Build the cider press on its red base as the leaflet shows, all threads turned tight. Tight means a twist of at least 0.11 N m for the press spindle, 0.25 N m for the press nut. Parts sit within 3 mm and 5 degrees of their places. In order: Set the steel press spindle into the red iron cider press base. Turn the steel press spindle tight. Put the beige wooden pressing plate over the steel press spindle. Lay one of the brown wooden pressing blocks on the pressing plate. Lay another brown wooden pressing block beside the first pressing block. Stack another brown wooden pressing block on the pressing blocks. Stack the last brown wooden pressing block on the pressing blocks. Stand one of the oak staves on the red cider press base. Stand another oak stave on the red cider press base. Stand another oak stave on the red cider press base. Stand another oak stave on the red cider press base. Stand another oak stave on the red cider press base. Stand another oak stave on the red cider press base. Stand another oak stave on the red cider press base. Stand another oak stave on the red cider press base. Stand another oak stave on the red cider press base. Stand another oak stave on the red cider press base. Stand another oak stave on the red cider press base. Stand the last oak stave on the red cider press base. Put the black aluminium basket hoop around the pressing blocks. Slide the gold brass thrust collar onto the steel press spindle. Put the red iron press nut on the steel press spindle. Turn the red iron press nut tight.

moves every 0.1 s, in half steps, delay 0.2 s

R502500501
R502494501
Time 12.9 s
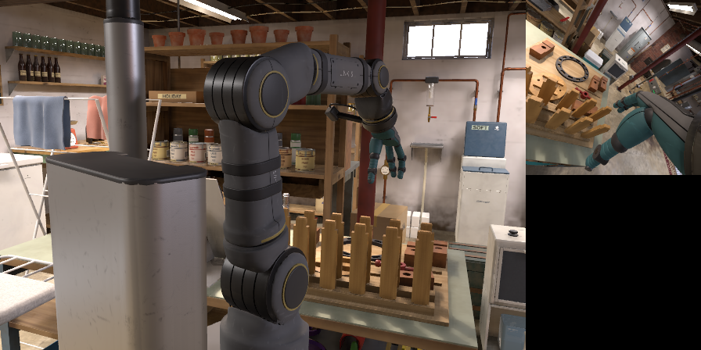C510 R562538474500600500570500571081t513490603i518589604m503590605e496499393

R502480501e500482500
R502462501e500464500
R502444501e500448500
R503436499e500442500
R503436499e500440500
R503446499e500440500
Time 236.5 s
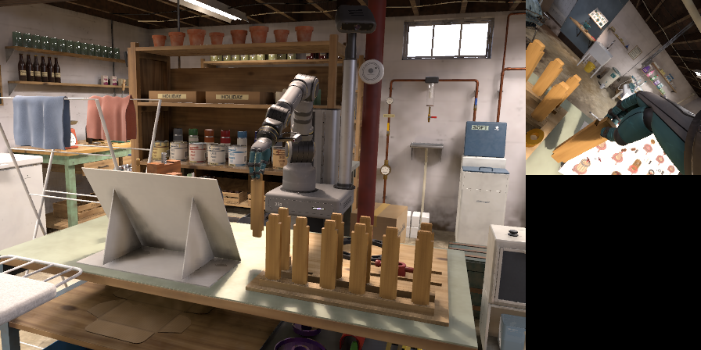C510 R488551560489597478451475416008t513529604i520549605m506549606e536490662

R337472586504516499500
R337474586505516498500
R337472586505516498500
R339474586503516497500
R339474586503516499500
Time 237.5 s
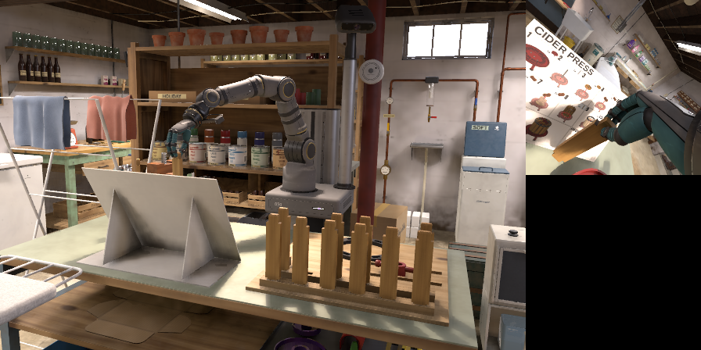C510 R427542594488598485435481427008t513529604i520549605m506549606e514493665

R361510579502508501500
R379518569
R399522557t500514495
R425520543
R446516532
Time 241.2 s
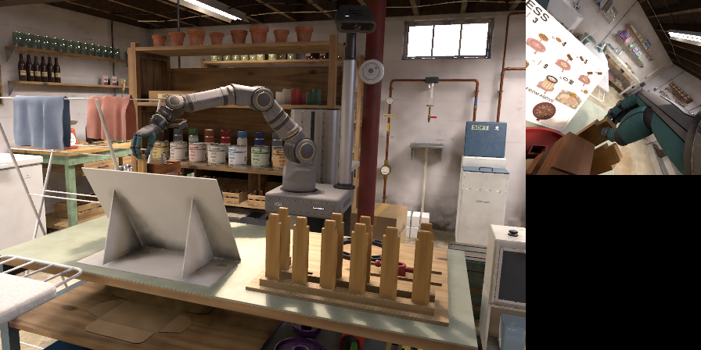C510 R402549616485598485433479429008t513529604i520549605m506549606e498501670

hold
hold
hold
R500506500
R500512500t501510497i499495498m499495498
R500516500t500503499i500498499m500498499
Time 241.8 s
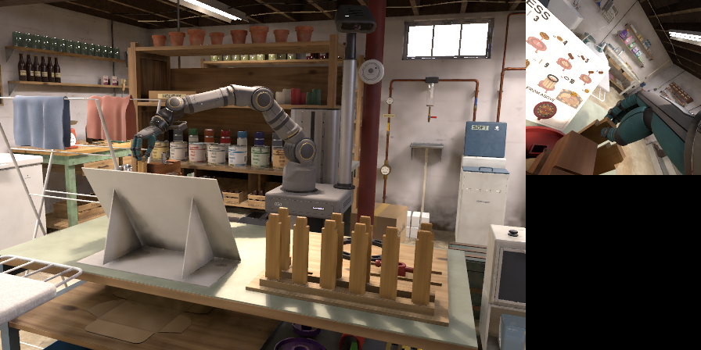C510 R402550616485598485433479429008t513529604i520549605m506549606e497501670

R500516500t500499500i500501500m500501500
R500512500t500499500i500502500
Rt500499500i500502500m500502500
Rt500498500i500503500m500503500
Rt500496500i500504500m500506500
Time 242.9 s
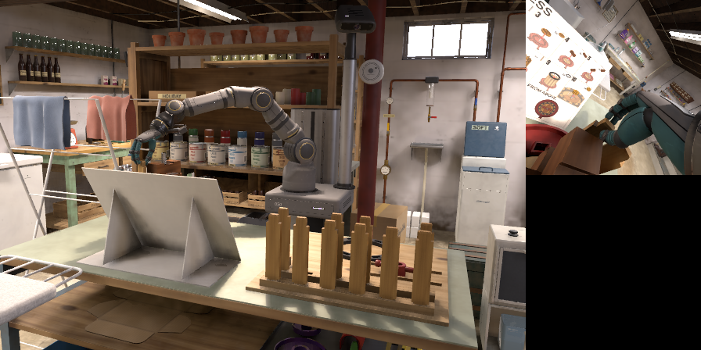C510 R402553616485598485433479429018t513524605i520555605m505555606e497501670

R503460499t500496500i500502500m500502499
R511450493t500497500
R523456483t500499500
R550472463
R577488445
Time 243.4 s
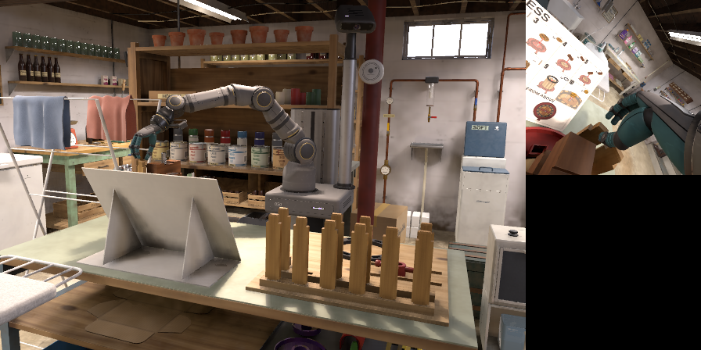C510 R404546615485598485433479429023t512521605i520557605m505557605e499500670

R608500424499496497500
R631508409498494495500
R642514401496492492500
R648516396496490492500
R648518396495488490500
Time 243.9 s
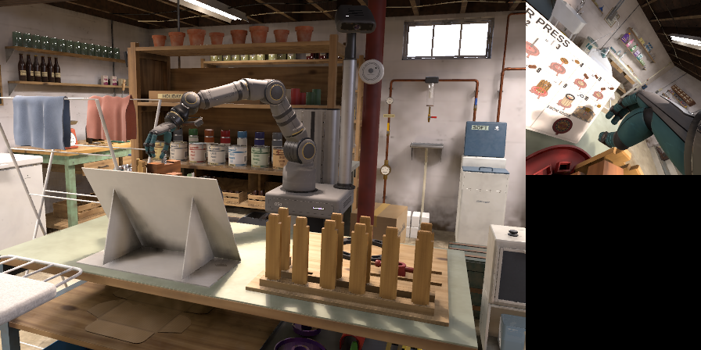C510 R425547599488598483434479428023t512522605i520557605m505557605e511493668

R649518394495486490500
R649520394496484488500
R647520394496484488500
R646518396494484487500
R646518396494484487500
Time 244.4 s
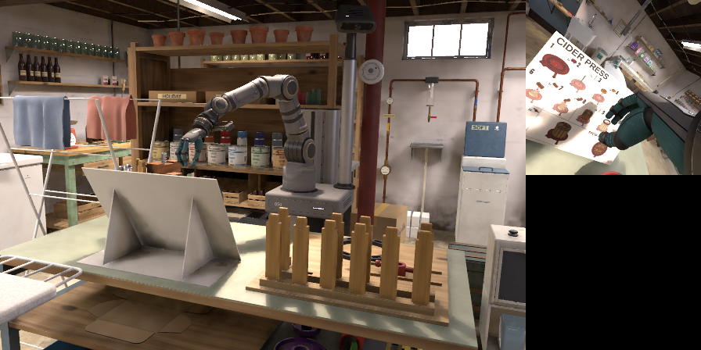C510 R454550579496598480440481422023t512522605i520557605m505557605e520490666

R648520396494484487500
R649520394494484487500
R649518394494484487500
R647518394494484487500
R647518394494484487500
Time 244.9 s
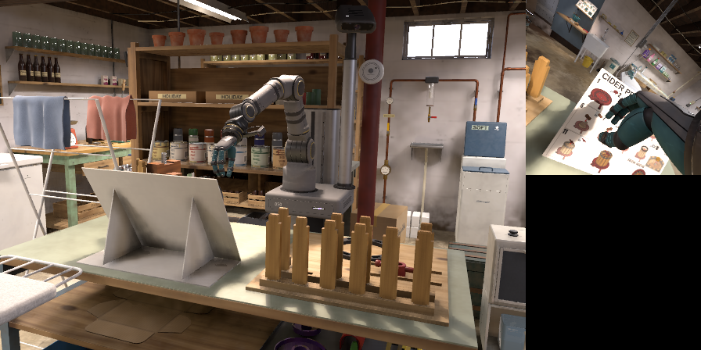C510 R480554561505597476446483418023t512522605i520557605m505557605e526491660

R647518394494484487500
R649518394493484489500
R649518394493486489500
R649518394493486491500
R646518396495488492500
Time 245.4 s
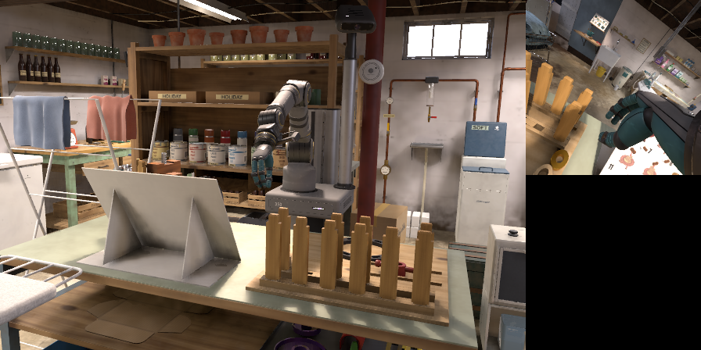C510 R509557540515595474453484413023t512522605i520557605m505557605e532497649

R640518402496490492500
R633516410496492494500
R616514421
R597510433497496497500
R572508449
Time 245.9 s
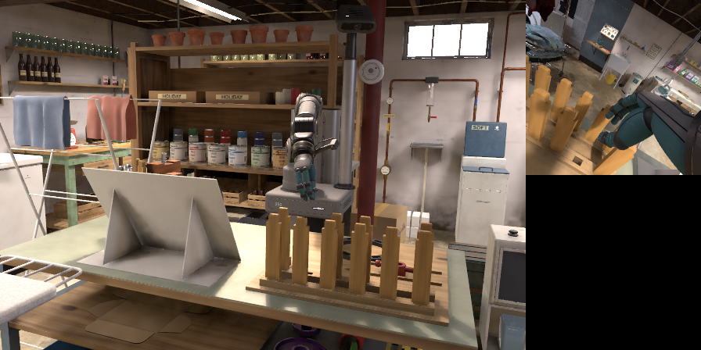C510 R536561521521594473458484411023t512522605i520557605m505557605e541511636

R551506465
R531504479
hold
hold
hold
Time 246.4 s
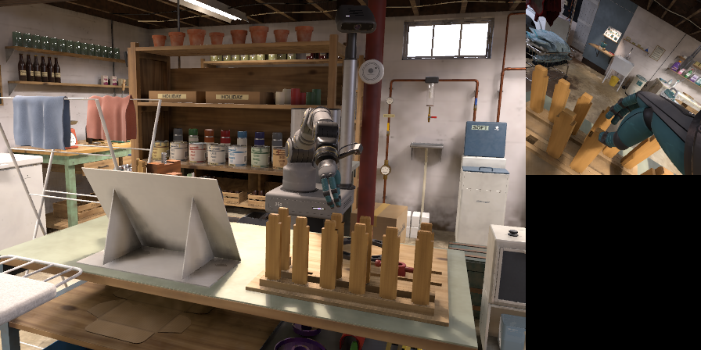C510 R546562514522594473459484410023t512522605i520557605m505557605e545521630

hold
hold
R497498501
hold
hold
hold
R497498501
R495496502
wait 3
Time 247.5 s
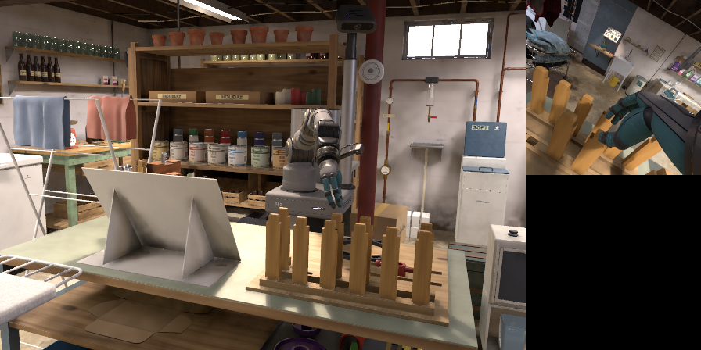C510 R546562514522594473459484410023t512522605i520557605m505557605e545521630

hold
R496512501500506500500
R494526500500510500500
R496538501
R497540501500506500500t500504500i500498500m500498500
R497536501t500506500i500496500m500496500
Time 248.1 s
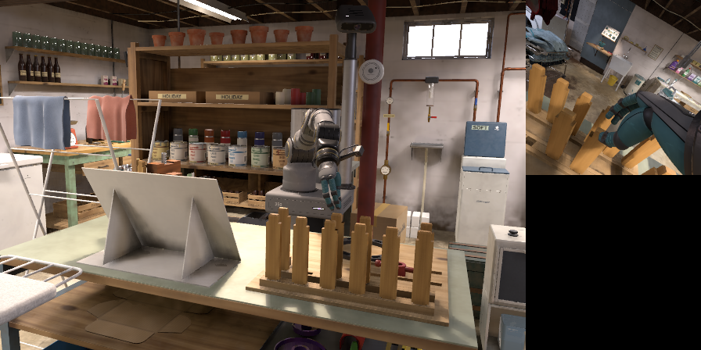C510 R546565514521594472456484412023t512522605i520557605m505557605e546521630

R497530501i500496500
R497520501t500505500i500495500m500496500
Rt500505500i500495500m500496500
Rt500505500i500495500m500496500
Rt500501500i500498500m500500501
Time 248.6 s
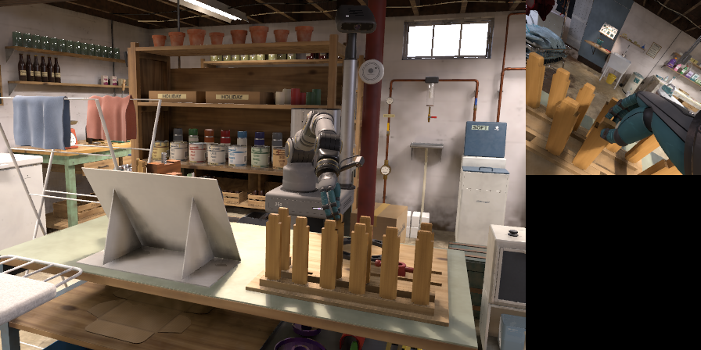C510 R546570514521594472455484412011t513528605i520551605m505552605e547522629

Rt501505498i499498499m500499499
Rt501511496i498496498m500496498
Rt501514495i498494498m500494497
R498500499
Ri499493498
Rm499494498
R497496501
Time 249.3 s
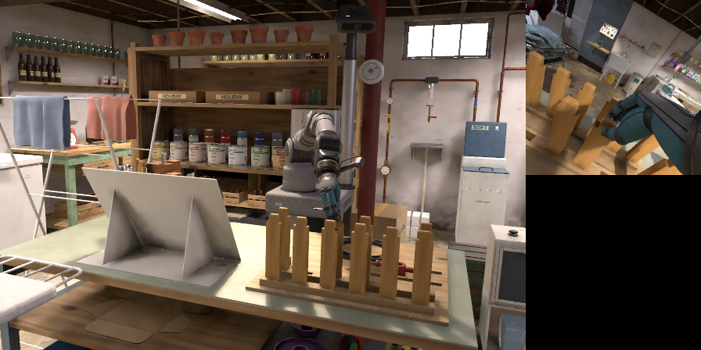C510 R546570514521594472455484412008t513531604i520550605m506551605e547523629

R497478501
R494458506
R480448520
R460448541500502500500
R432452571500504500500
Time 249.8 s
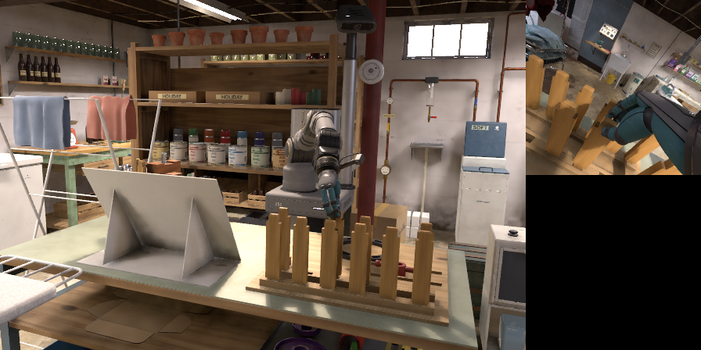C510 R545566514521594472455484412008t512530604i520550605m505551605e546520630

R406456596500508500500e485392577
R384458613502514501500e480394591
R371462621502522501500
R361466620503528499500
R353470617503532499500
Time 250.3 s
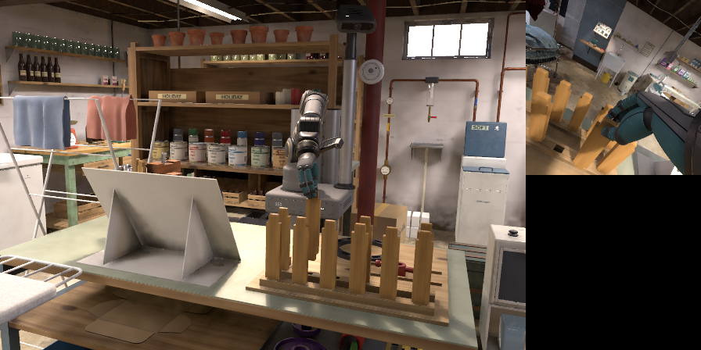C510 R528558531519593470449483415008t512530604i520550605m505551605e543502644

R347470611503536499500
R345472605503538499500
R341474598503542499500
R338476595503544499500
R336478589501546498500
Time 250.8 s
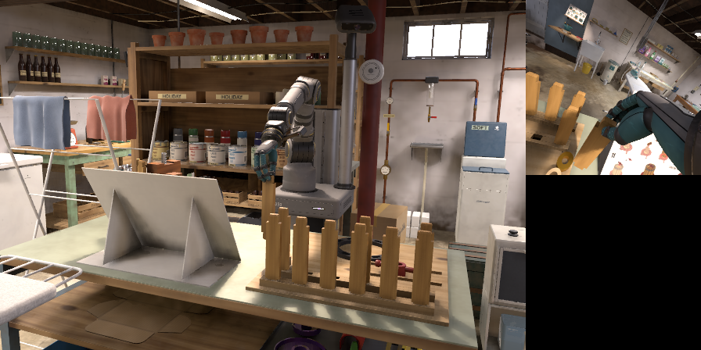C510 R499552552512594467431484429008t512530604i520550605m505551605e538492657

R333480586501546498500
R332480582501546498500
R331482579502548501500
R332482577502548501500
R332482577502548501500
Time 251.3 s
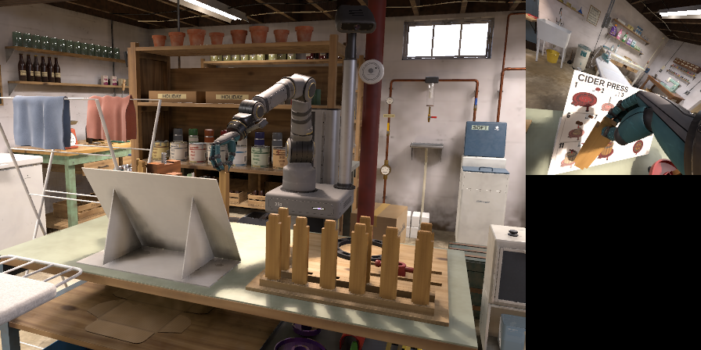C510 R467548568503594465413486453008t512530604i520550605m505551605e534491659

R332482577501548498500
R331482579500546500500
R331482579500546500500
R333482580500544500500
R334482582500542500500
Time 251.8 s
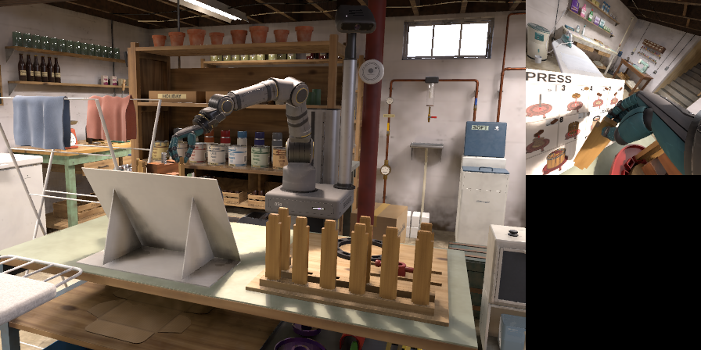C510 R431545584492594467402487485008t512530604i520550605m505551605e525496653

R335484585500540500500
R339490593500540500500
R346494602500538500500
R362500618500536500500
R381504634500532500500
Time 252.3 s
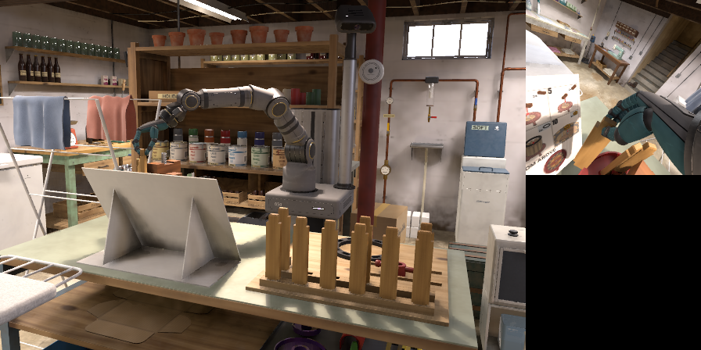C510 R403542599485594470401488509008t512530604i520550605m505551605e506508649

R418510645500528500500
R453514647502522501500t501512496m500494497
R490516633
R516518610500508500500
R528518582500504500500
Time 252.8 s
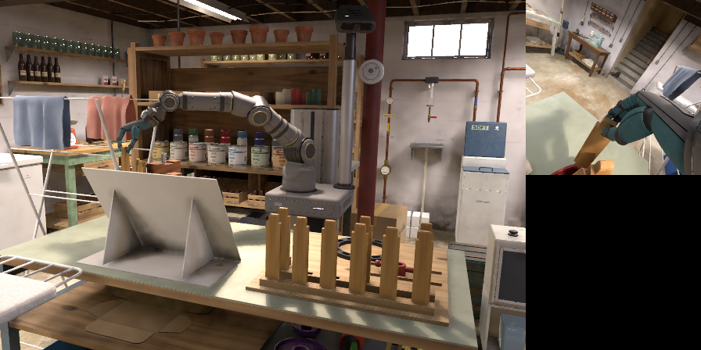C510 R387544626480594473404488527007t512530604i520550605m505551605e497510655

R528516557
R520510533
R511506517
hold
hold
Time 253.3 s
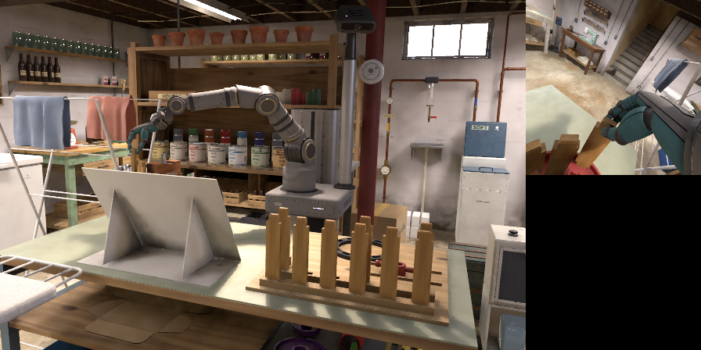C510 R391547638480594473405488528007t512530604i520550605m506551605e503502659

hold
hold
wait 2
R501498498
hold
hold
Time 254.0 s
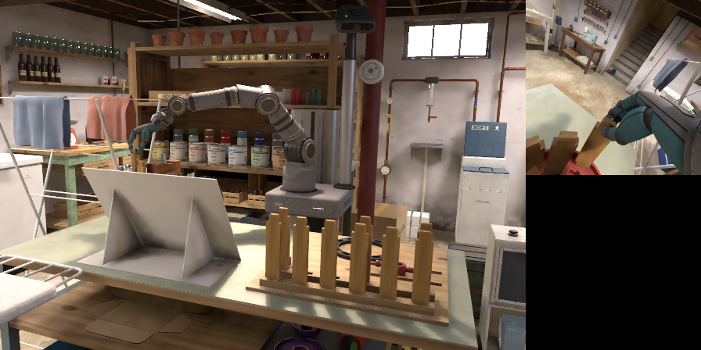C510 R391547637480594474405488528007t512530604i520550605m506551605e503502659

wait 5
R509502499
R518502496497502501500e520492492
R525502494497502503500
R530502494495502502500
R525502496
R518502498497502501500
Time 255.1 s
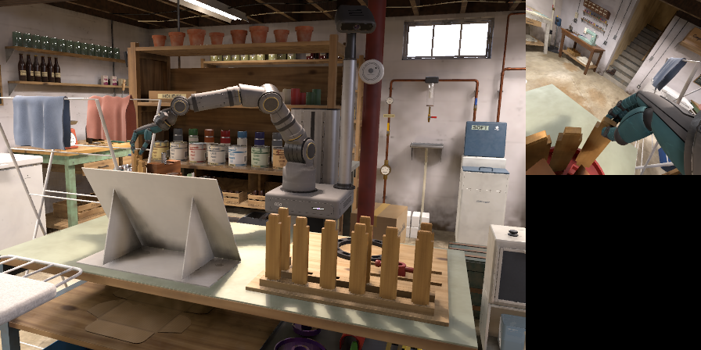C510 R394547637479594472405487529007t512530604i520550605m506551605e507500658

R511504498
R505504498
R503506499
R500508500
R500512500
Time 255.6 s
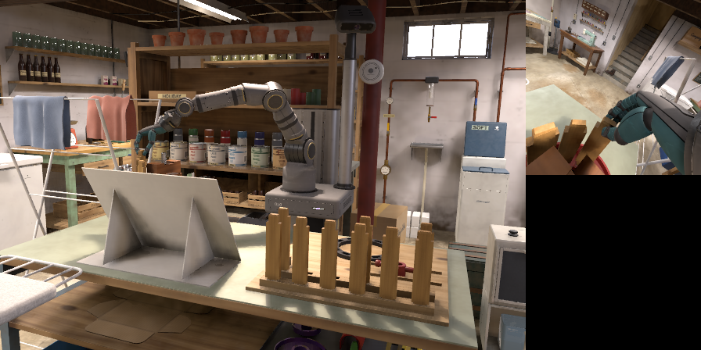C510 R397548636478593471406487530007t512530604i520550605m506551605e509499658

R500514500
R500512500
hold
hold
hold
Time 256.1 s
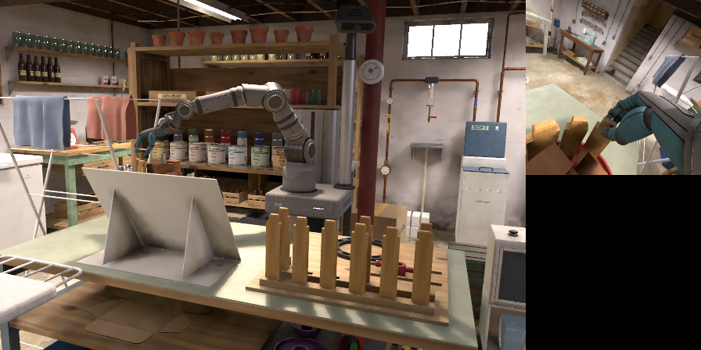C510 R397550636478593471406487530007t512530604i520550605m506551605e509499657

hold
R500510500
R500520500t500509497i500495498m499495498
R500524500t500503499i500498499m500498499
R500522500t500499500i500501500m500501500
Rt500499500i499502500m500502500
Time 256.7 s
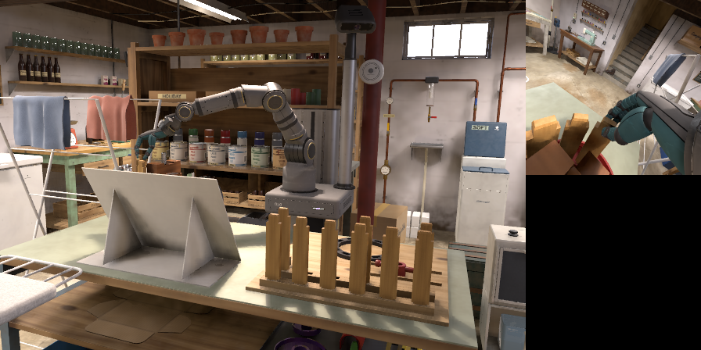C510 R397553636478593471406487530008t512529604i520550605m505551605e509500657

R500508500t500499500i500502500m500502500
Rt500498500i500503500m500502500
Rt500497500i500503500m500503500
Rt500496500m500502500
Rm500501500
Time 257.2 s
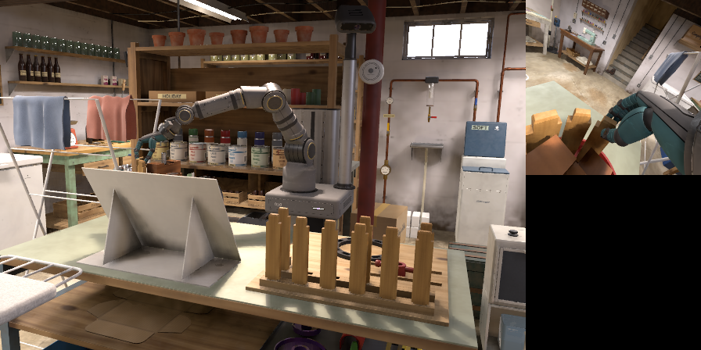C510 R397555636478593471406487530014t512527605i520554605m505554605e508500657

Rt501498500
hold
hold
R500480500
R501460496t500498500i500502500m500502500
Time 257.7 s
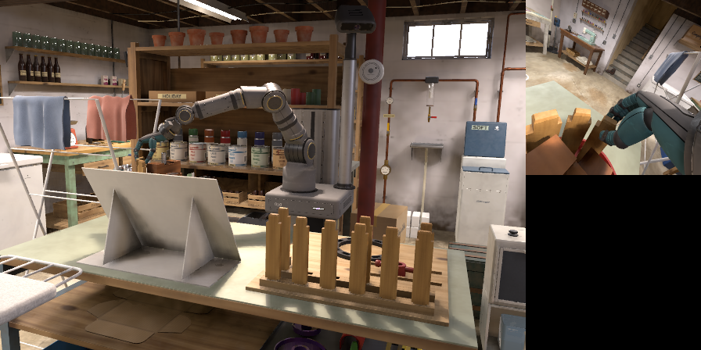C510 R397555636478593471406487530018t513524605i520555605m505555605e508500657

R509450486
R520452469
R541460438500496500500
R564470411502490501500
R590482388504482501500
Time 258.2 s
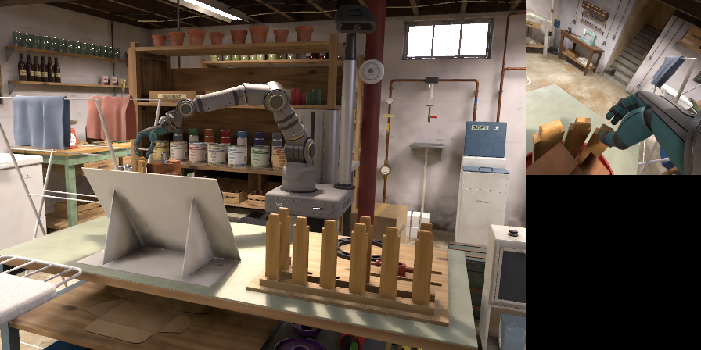C510 R399547633478593471405487530022t513522605i520557605m505557605e511499656

R610494378507472505500
R623504377509462505500
R629512379511456506500
R632518382511450506500
R635522381512446507500
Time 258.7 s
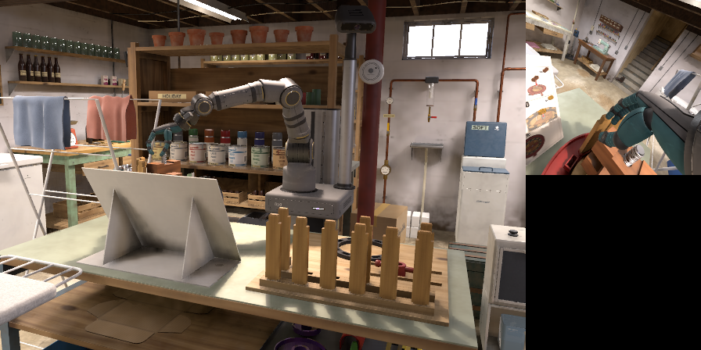C510 R419546611481594471402483511022t513522605i520557605m505557605e525495655

R635524381512442507500
R637524381512440507500
R634522383514438507500
R636522383514436509500
R635522381514436509500
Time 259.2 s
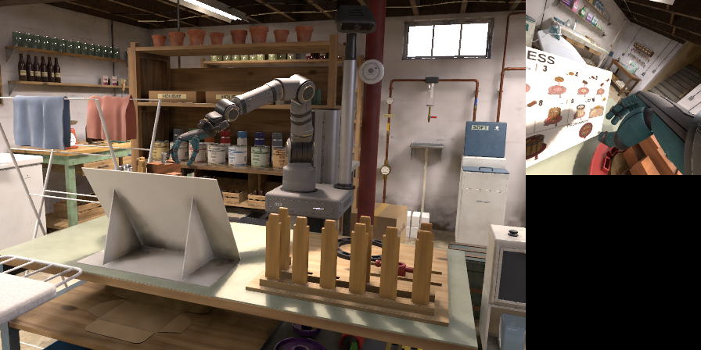C510 R448551585487596474407479469022t513522605i520557605m505557605e534492658

R635522381514436509500
R635522381514436507500
R635520381512438507500
R635522381512440507500
R633522380511444506500
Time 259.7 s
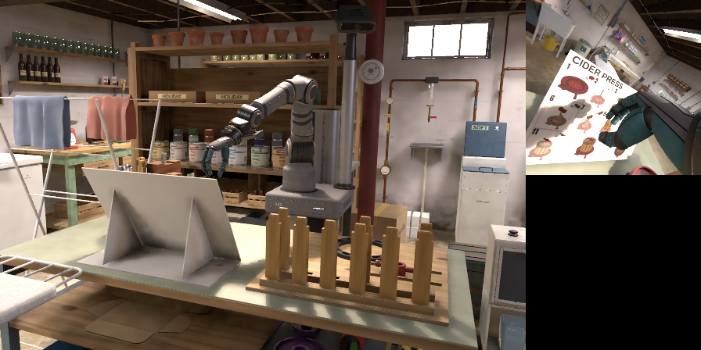C510 R472554565491597478427478435022t513522605i520557605m505557605e536493656

R633522380511448506500
R630520381509452505500
R624520386507460505500
R617520395505468504500
R601520409504478501500
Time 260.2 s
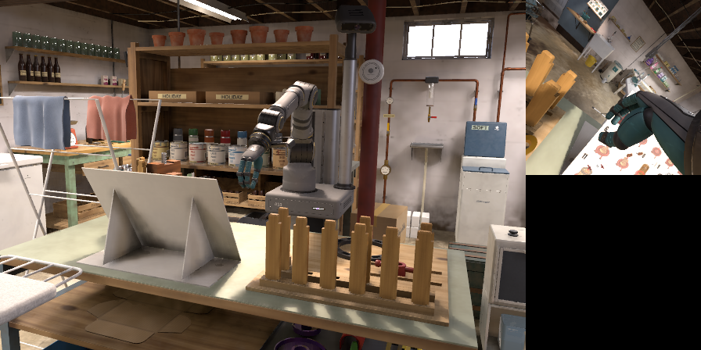C510 R500559540493598483456482412022t513522605i520557605m505557605e536500646

R585518424502486501500
R563514442
R547510459
R528506476
hold
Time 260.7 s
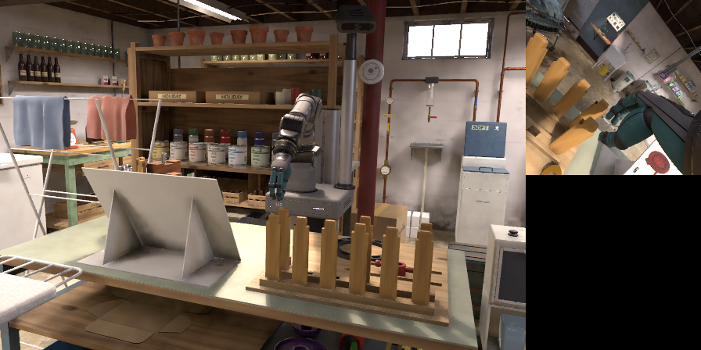C510 R513562528493599484464483408022t513522605i520557605m505557605e539510636

hold
hold
hold
R497498501
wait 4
R495498502
hold
hold
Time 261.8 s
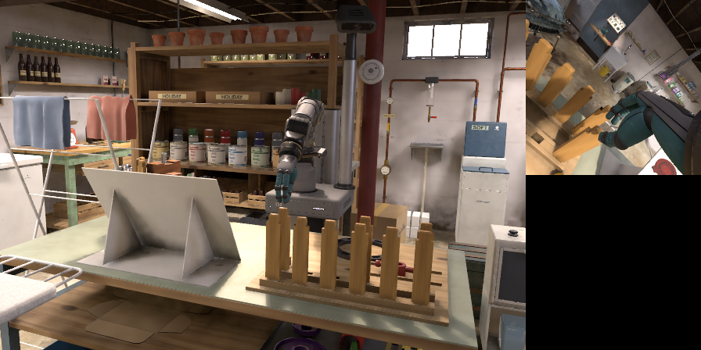C510 R515562526494598484464482408022t513522605i520557605m505557605e540511635

hold
hold
R496516499500502500500
R494532498t500504500i500498500m500498500
R494544498t500506500i500496500m500496500
R494544500500502500500i500496500
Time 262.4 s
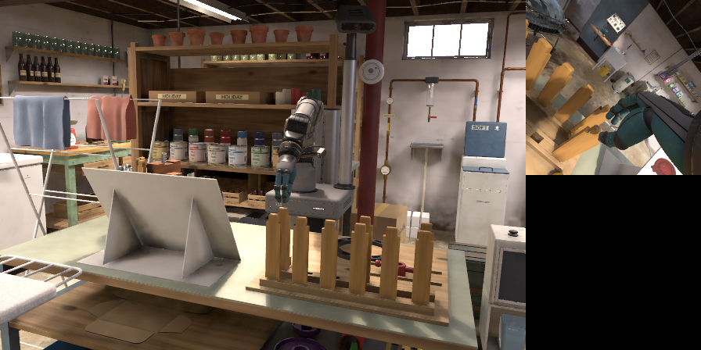C510 R515563526493598484463482409022t513522605i520557605m505557605e540512635

R496532501t500505500i500495500m500496500
Rt500505500i500495500m500496500
Rt500505500i500495500m500496500
Rt500500499i501500500m500498500
Rt501505498i500498499m500499499
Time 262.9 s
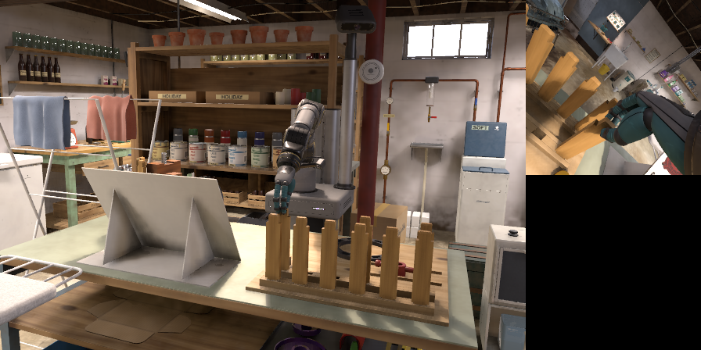C510 R514569526493598484463482409010t513529605i520551606m505551605e540513634

Rt501511496i499495498m500497498
Rt501515495i498493497m500495497
Rt501513496
Rm499494498
hold
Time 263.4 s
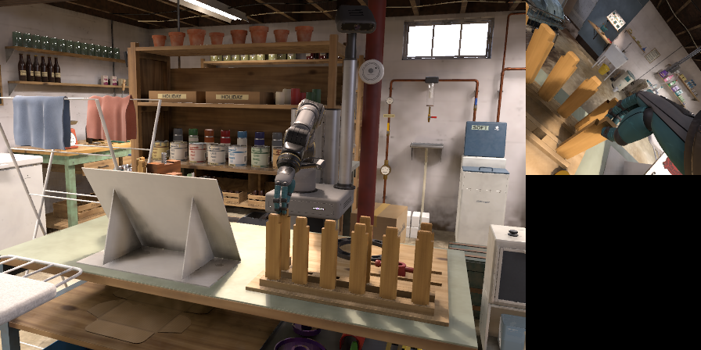C510 R514570526493598484462482409008t513530604i520550605m506551605e540513634

R497488501
R497468501
R491452512
R480446531500500500500
R462446558
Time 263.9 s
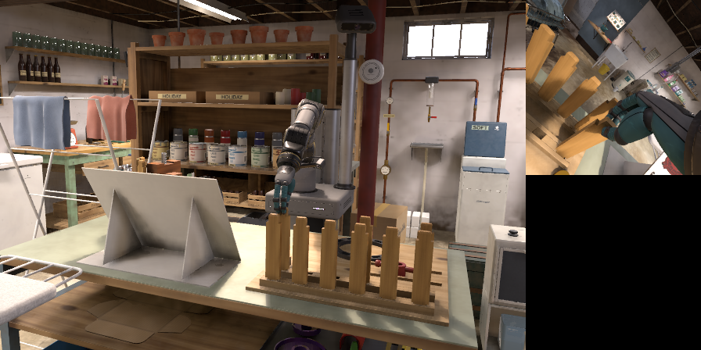C510 R514567526493598484463482409008t513530604i519550605m505551605e540512635

R440444589
R423442613502498501500
R411442627503496499500
R399446632503494499500
R386450627503494499500
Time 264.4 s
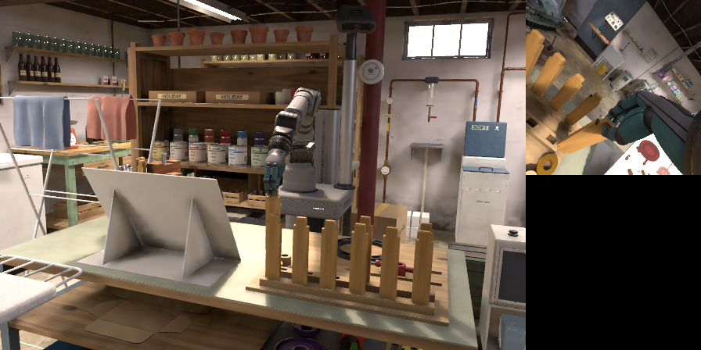C510 R503556542493598484463482409008t513530604i519550605m505550605e536498648

R374456618503492499500
R364462610503492499500
R356468603504492499500
R352472597503492499500e457496529
R349474594503492499500
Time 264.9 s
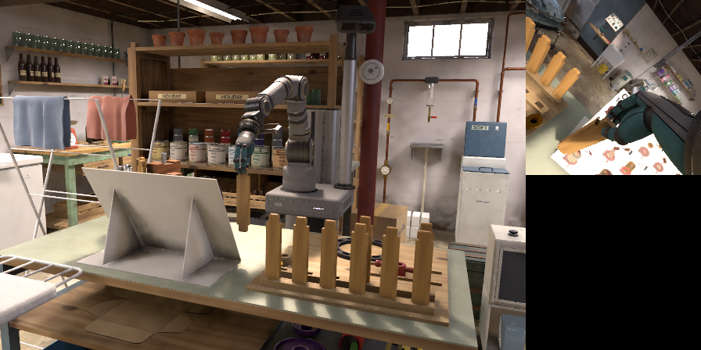C510 R482549563495599485467484407008t513530604i519550605m505550605e526490664

R347478593503492499500
R345480593502492501500
R345480593502494501500
R347484593502494501500
R347488593503494499500
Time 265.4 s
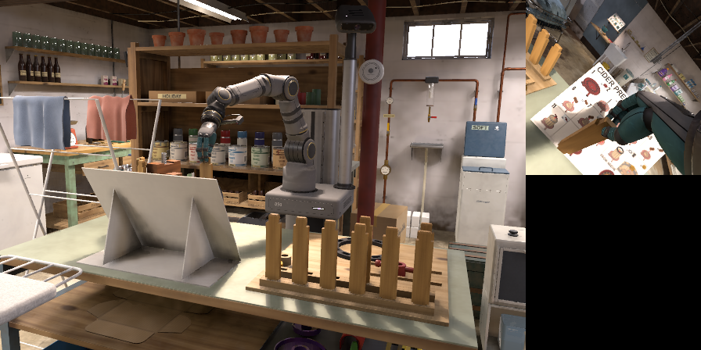C510 R450544582496599487472486405008t513530604i519550605m505550605e515492665

R352496591
R362506586500496500500
R378514577500496500500
R398520565
R420520552
